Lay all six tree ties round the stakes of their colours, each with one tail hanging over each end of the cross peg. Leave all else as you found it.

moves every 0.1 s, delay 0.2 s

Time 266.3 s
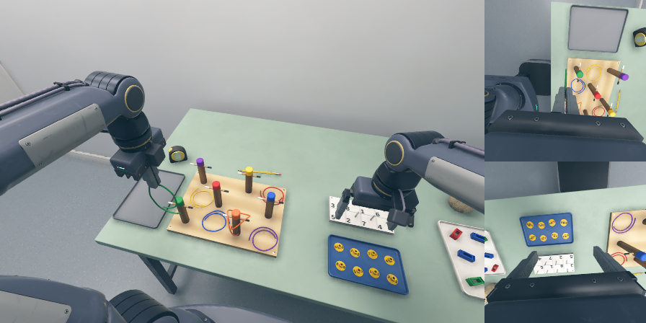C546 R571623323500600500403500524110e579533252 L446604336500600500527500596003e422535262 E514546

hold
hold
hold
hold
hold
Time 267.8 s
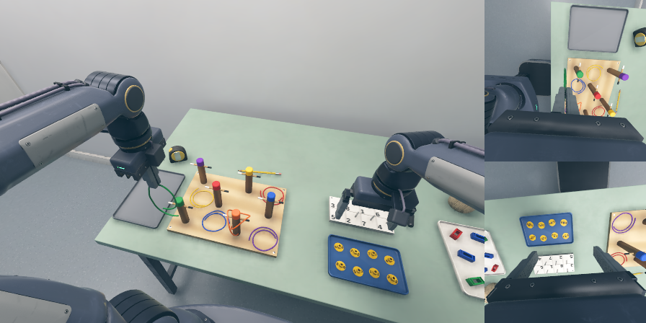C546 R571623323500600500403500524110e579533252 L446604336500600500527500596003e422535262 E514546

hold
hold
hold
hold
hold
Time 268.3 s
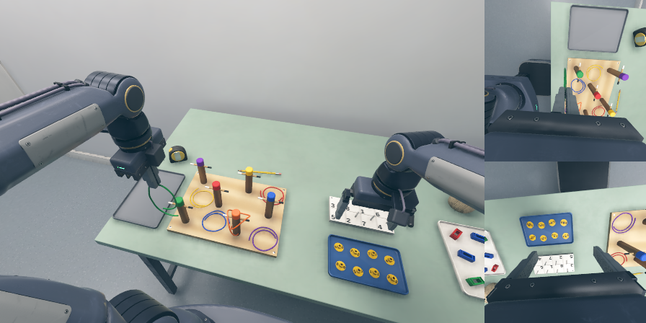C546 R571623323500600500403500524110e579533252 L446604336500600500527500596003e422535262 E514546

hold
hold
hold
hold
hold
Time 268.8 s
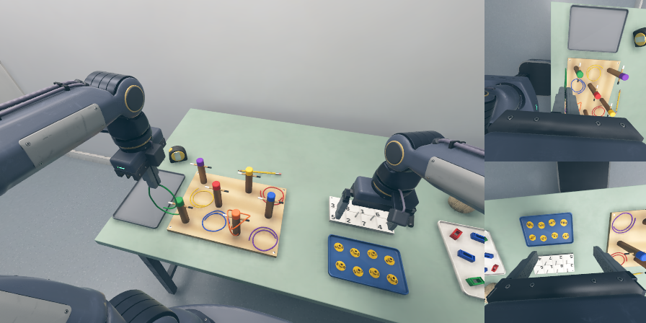C546 R571623323500600500403500524110e579533252 L446604336500600500527500596003e422535262 E514546

hold
hold
hold
hold
hold
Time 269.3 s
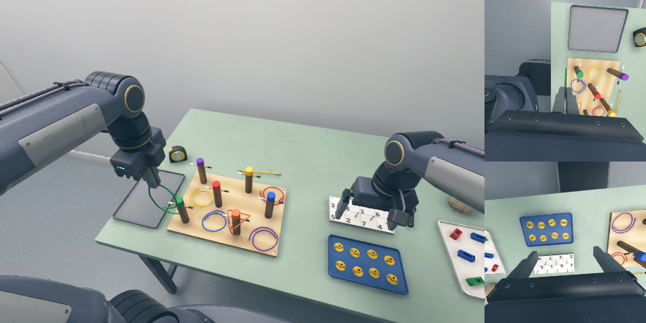C546 R571623323500600500403500524110e579533252 L446604336500600500527500596003e422535262 E514546

hold
hold
hold
hold
hold
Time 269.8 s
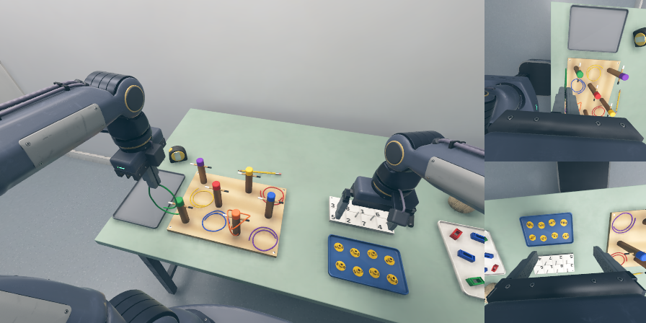C546 R571623323500600500403500524110e579533252 L446604336500600500527500596003e422535262 E514546

hold
hold
L500502499500503500500
L500506500500507500500
L501516501500515500500
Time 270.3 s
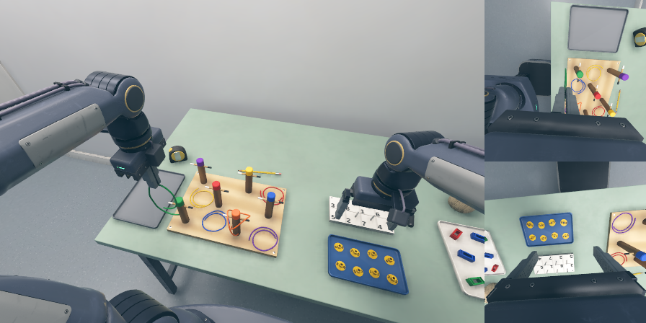C546 R571623323500600500403500524110e579533252 L446604336500600500527500596003e422535262 E514546

L501526502500523500500
L501536504500529500500
L501541504501530500500
L503543505501528500500
L504540506501524500500
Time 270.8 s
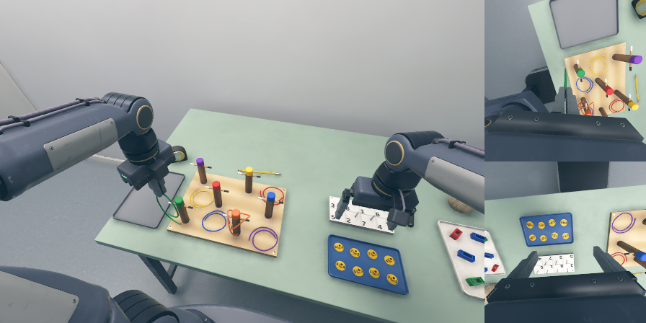C546 R571623323500600500403500524110e579533252 L446617337500600499559500580003e423534266 E514546

L506532511500517500500
L508523516500510500500
L510514521501505500500
L510509523
L507505525
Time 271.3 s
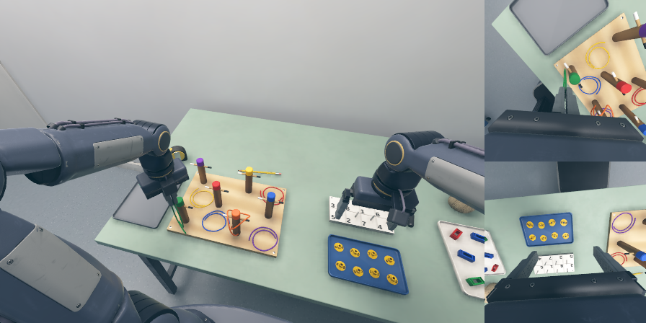C546 R571623323500600500403500524110e579533251 L449634343500600499582500557003e430533279 E514546

L504505526500499500500
L501506524500498500500
L500509523501496500500
L502513517501489500500
L505517510500482500500
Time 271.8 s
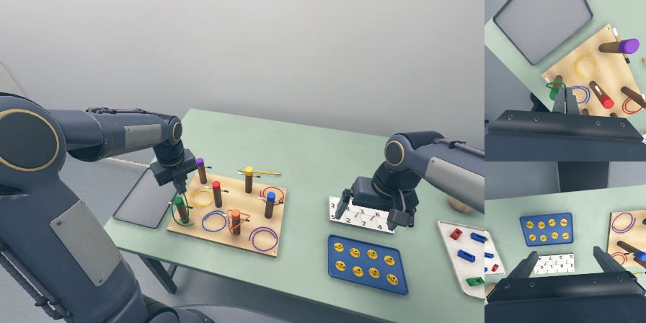C546 R571623323500600500403500524110e579533251 L452638357500600500581500558003e435535292 E514546

L506519504500481500500
L505518500501485500500
L502513498501490500500
L501508498500494500500
hold
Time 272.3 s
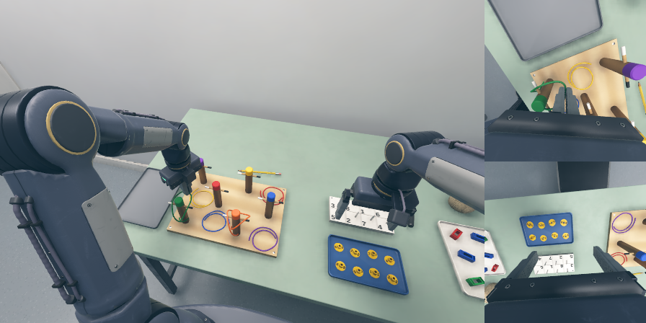C546 R571623323500600500403500524110e579533251 L454647361500600500563500577003e440538301 E514546

hold
hold
L500499499500500500511
hold
hold
hold
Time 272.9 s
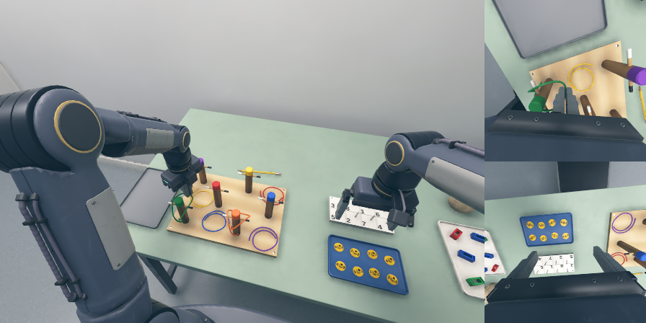C546 R571623323500600500403500524110e579533251 L454648361500600500560500580004e441538302 E514546

hold
hold
hold
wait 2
L500497499e503498498
L500492499
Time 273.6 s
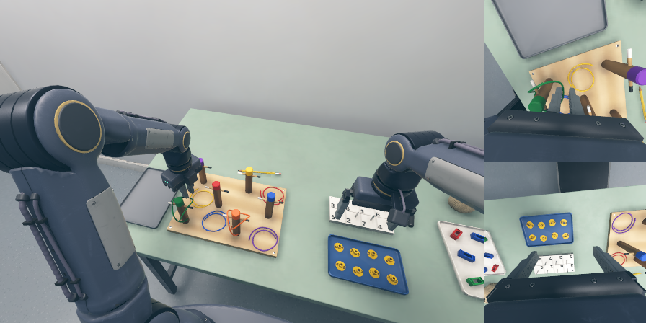C546 R571623323500600500403500524110e579533251 L454648360500600500560500580014e441538302 E514546

L500481499
L500471499500498500510
L502468502500490500500
L505471504499480500500
L508481507498470500500
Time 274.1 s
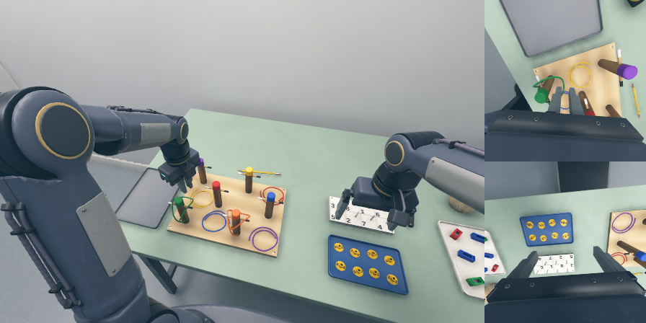C546 R571623323500600500403500524110e579533251 L454640361500600500559500581014e440537298 E514546

L510490509498462501500
L510497509498460502500
L511499508498459501500
L510499508498459501500e520503512
L510499509497459502500
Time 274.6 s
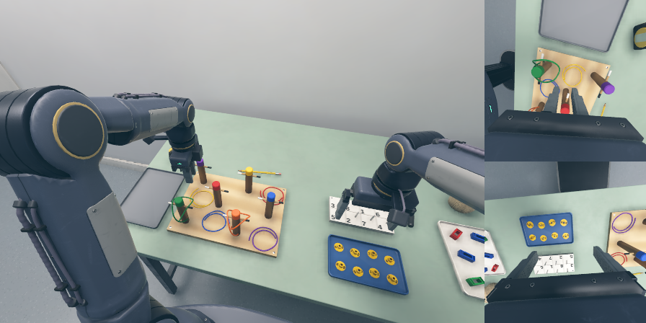C546 R571623323500600500403500524110e579533251 L458633365500600497502503600024e444536299 E514546

L511500509497459503500
L510500509498459503500
L510499508498459503500
L510499508498460503500
L510500509498460504500
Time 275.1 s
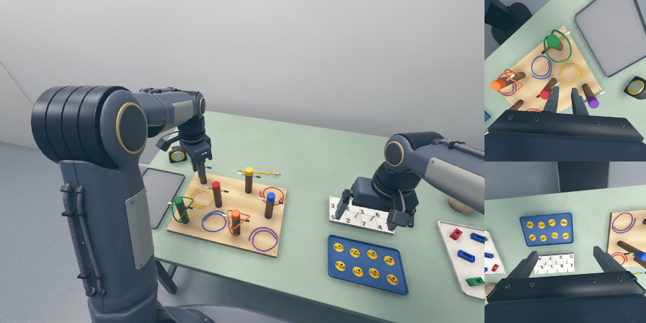C546 R571624323500600500403500524110e579533251 L464633370500600492434506575024e454539305 E514546

L510502509498460504500
L510507507498461504500e524511512
L509514506498463504500
L506526501499475503500
L503537497499488501500
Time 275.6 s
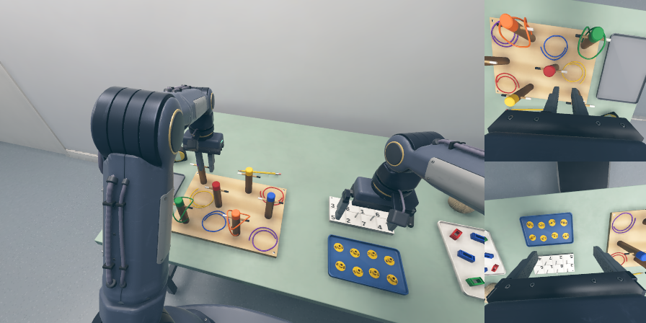C546 R571624323500600500403500524110e579533251 L469635375500599488401501513024e465543310 E514546

L500543494500497500500
L499543494
L500536494
L500529494
L500523496
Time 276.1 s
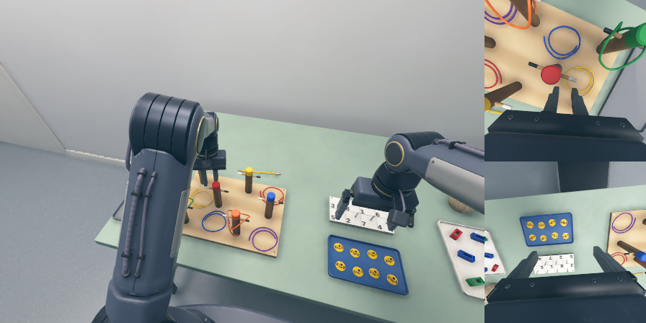C546 R571624323500600500403500524110e579533251 L470655373500599486400499497024e471549317 E514546

L500522496
L500518497
L500515497
L499509498
L499506498
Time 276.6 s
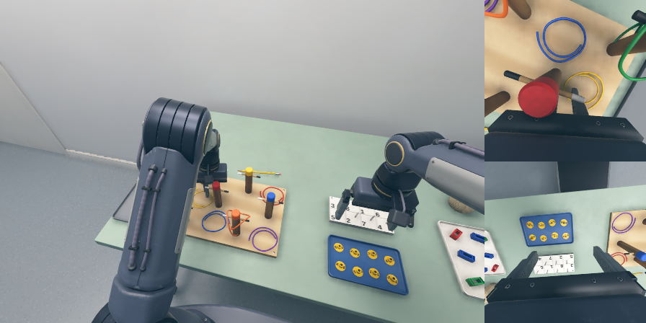C546 R571624323500600500403500524110e579533251 L470667372500599486400500497024e472554322 E514546

hold
hold
hold
L500500499
L500499499500500500476
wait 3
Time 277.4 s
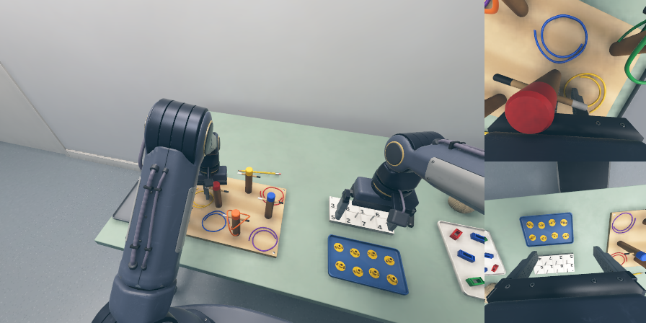C546 R571624323500600500403500524110e579533251 L470669371500599487400500497024e472555323 E514546

hold
hold
hold
L499497500
L499492500
L500481502e502493493
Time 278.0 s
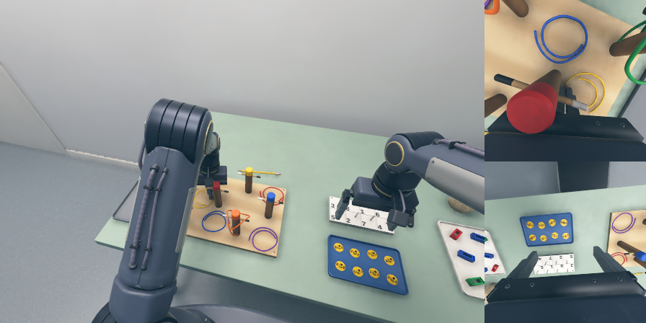C546 R571624323500600500403500524110e579533251 L470669371500599487400500497003e472555323 E514546

L499470502
L494463500503500500500
L488460497506500500500
L484454494508500500500
L483449493509500501500
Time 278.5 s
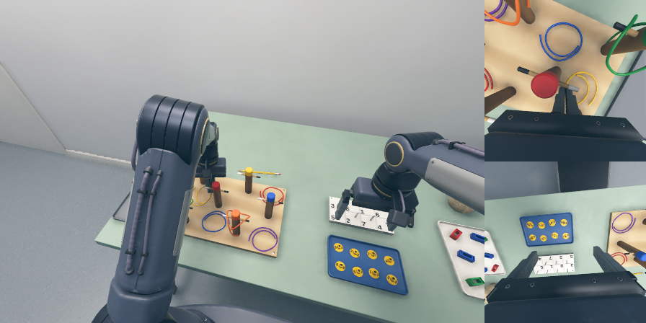C546 R571624323500600500403500524110e579533251 L469658372500599488400500497003e471550318 E514546

L488447495506500501500
L494443498
L498443499
L500443499e493492482
L501445499500501500500e495494485
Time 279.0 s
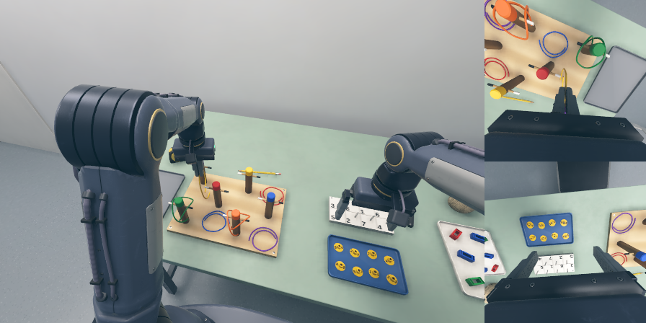C546 R571624323500600500403500524110e579533251 L463632370500600500400500497003e462537301 E514546

L502448499500503500500
L506460499500513500500
L512474498500524500500
L516487498499531500500
L517495497499532500500
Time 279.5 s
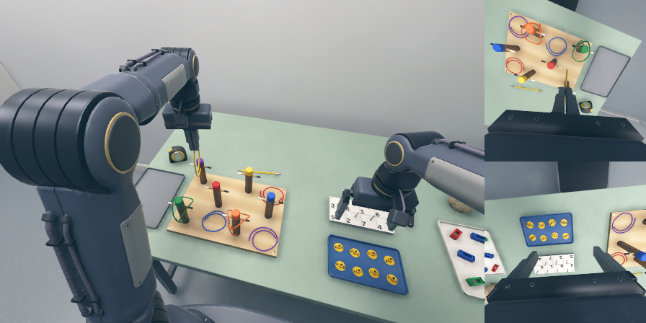C546 R571623323500600500403500524110e579533251 L464605370500600500400500504003e457533293 E514546

L517499497500533500500
L517499497501534500500
L516499497500533500500
L516499497500533500500
L516500497500532500500
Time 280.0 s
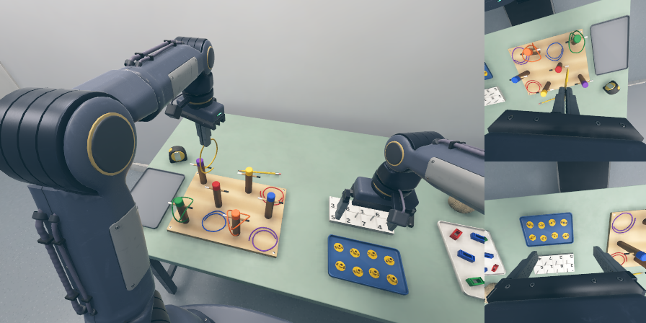C546 R571624323500600500403500524110e579533251 L473602369499600500419500559003e456533293 E514546

L517500497500533500500e504501502
L517499497500533500500e505501503
L517499497500533500500e503501503
L516500497500533500500e501502504
L516500497500533499500e502502504
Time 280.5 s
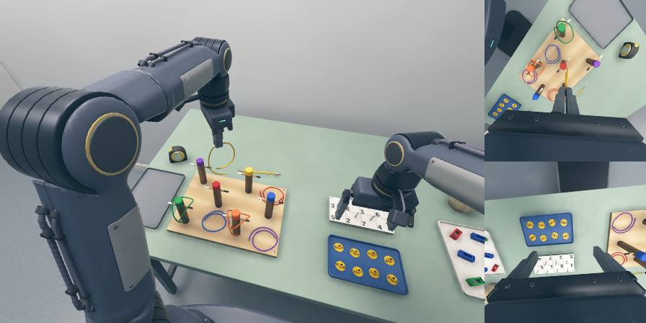C546 R571624323500600500403500524110e579533251 L482602368499600500466500594003e457534294 E514546

L516499497500533499500
L516499497500533500500
L517500497500534500500
L517500497500534500500
L515499497501532500500
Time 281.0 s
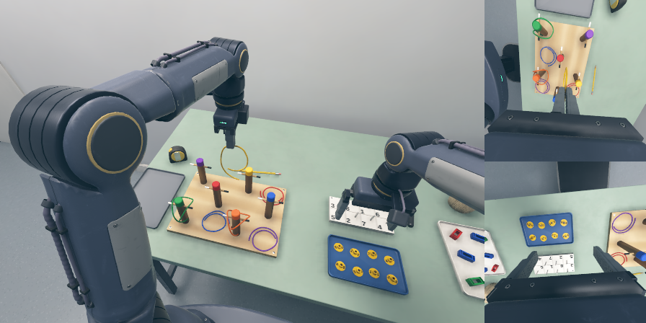C546 R571624323500600500403500524110e579533251 L490602367500600500525500597003e457535296 E514546

L514499497501530500500
L511499498500523500500
L507499498500513500500
L503499499500506499500
hold
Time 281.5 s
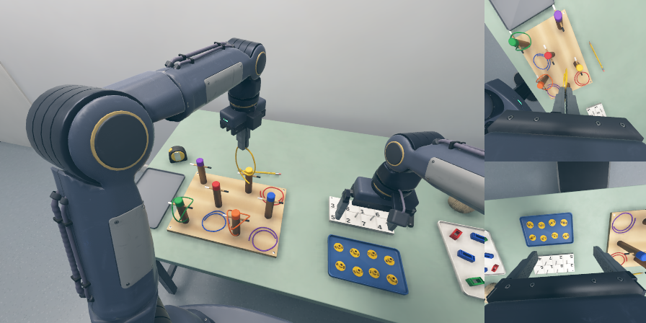C546 R571624323500600500403500524110e579533251 L498602366499600501572500570003e458536299 E514546

L499500499
hold
hold
hold
hold
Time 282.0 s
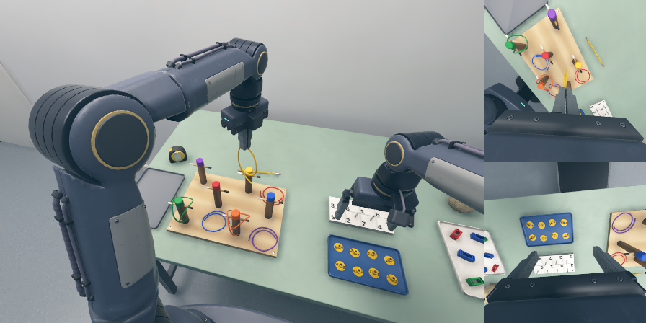C546 R571624323500600500403500524110e579533251 L499602366500600500575499566003e458536299 E514546

hold
hold
hold
hold
hold
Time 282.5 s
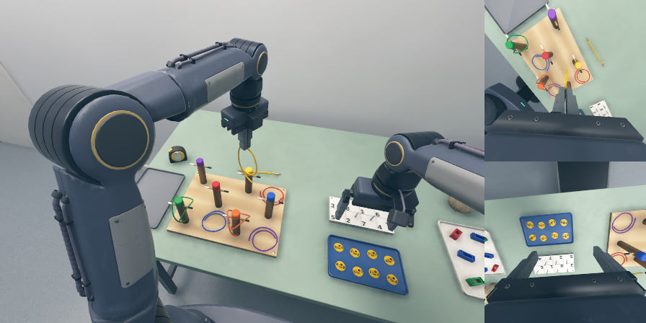C546 R571624323500600500403500524110e579533251 L499602366500600500575499566003e458536299 E514546

hold
hold
hold
hold
hold
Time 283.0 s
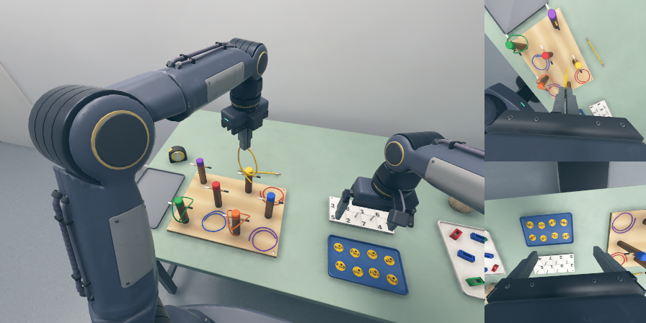C546 R571624323500600500403500524110e579533251 L499602366500600500575499566003e458536299 E514546

hold
hold
L499502499
L499507500500502500500
L499518503500504500500
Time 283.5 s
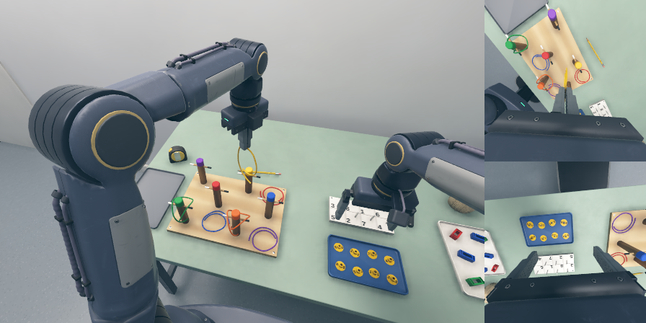C546 R571624323500600500403500524110e579533251 L499602366500600500575499566003e458536299 E514546

L500529505500506500500
L500539505500507500500
L501544505500507500500
L502544505500506500500e512509514
L503542506501505500500
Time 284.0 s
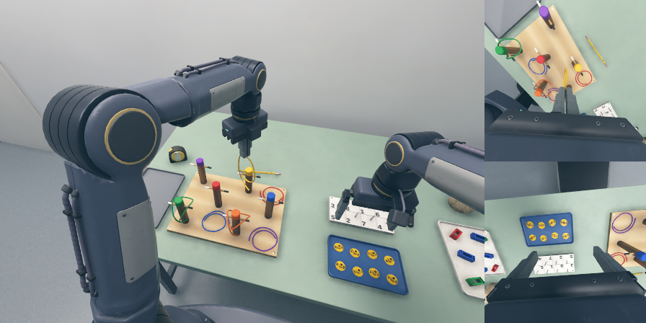C546 R571624323500600500403500524110e579533251 L499614368500600500580500560003e459538302 E514546

L506533510501504500500
L508524516
L509515521
L509510523
L506506525
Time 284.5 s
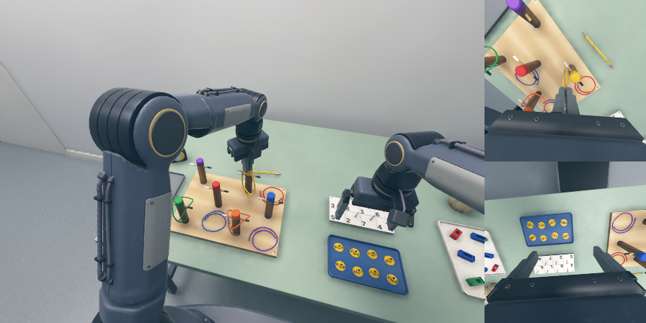C546 R571623323500600500403500524110e579533251 L501633373500600500585500553003e466543311 E514546

L504505526
L500506524500499500500
L500509523500496500500
L502513516500487500500
L505517510501480500500
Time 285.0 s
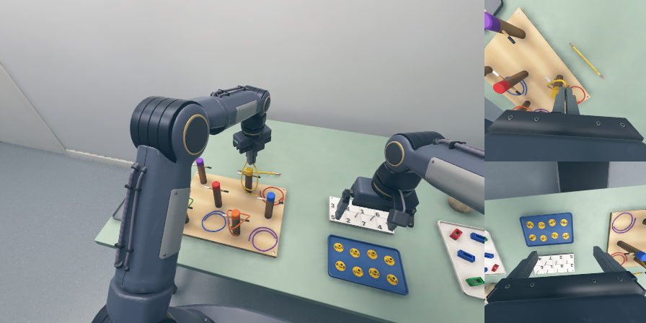C546 R571623323500600500403500524110e579533251 L504637386500600500584500554003e471552321 E514546

L505519504501479500500
L504518500501482499500
L501513498500488500500
L500508498500493500500
L501503498
